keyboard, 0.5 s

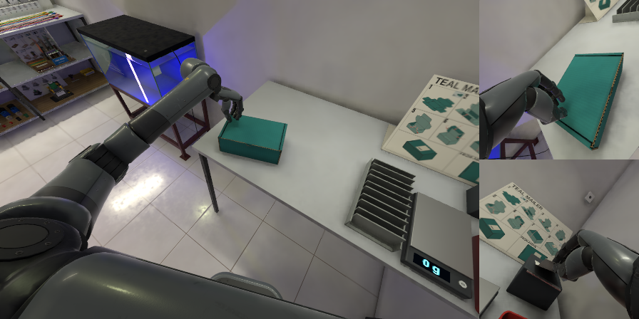R 781 467 175, 39 74 55, 44 -67 59, 0, tips 17 41 122, 24 53 124, 6 57 124, -13 51 120. L -25 466 563, 5 100 -8, -80 -1 -60, 12, tips 17 -32 124, 25 -61 125, 6 -61 125, -14 -61 121. Base. Camera 1379, 0 79 61, 100 0 0

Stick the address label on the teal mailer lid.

R> a14 r78 s22 i6 l4 thumb 0 5 -2 index 0 -3 -1 middle 0 -2 0 L> x1
